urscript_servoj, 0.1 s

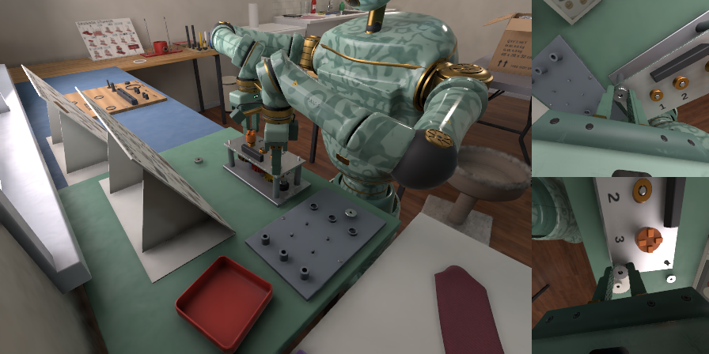R joints 118 37 -93 121 -115 108 124, 445 -125 106, 1 0 -100, 97 25 1, 25. L joints 101 25 -73 106 138 -133 -88, 492 79 108, 0 0 -100, -60 -80 0, 24. Torso joints 183. Base. Camera 791 509 461, -43 -68 -59, -84 54 -1
servoj([2.0613, 0.6510, -1.6183, 2.1062, -2.0002, 1.8862, 2.1617]) # right
rq_move(197) # right
servoj([1.7614, 0.4367, -1.2820, 1.8430, 2.4043, -2.3145, -1.5412]) # left
rq_move(200) # left
set_torso([0.183])
set_base([0.000, 0.000, 0.0000])

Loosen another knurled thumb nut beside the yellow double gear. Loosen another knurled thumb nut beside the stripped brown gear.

servoj([2.1040, 0.6495, -1.6644, 2.1049, -1.9525, 1.8325, 1.6295]) # right
rq_move(213) # right
servoj([1.8644, 0.4577, -1.4041, 1.8455, 2.3724, -2.1527, -1.1017]) # left
rq_move(209) # left
set_base([0.000, 0.000, -0.0005])
